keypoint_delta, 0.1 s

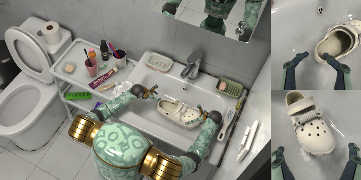R 286 1384 748, -34 82 47, 81 0 58, 83, tips 0 -63 88, 0 63 88. L 98 1368 865, 62 73 28, 40 1 -92, 28, tips 0 20 97, 0 -19 97. Camera 2164, -1 83 55, 100 2 0

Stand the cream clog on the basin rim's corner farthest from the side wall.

R501522499502500500502500500t500501501 L507519503503500494499500503t500500500i500499500
